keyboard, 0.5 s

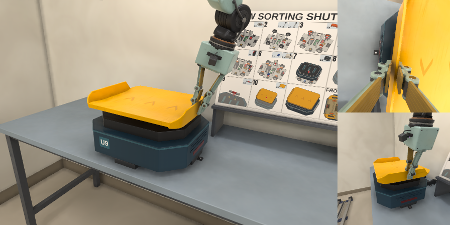R 122 286 847, -24 96 13, -84 -28 46, 12. Base. Camera 510, 1 34 94, 100 -3 0

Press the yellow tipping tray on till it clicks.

> f9 x12
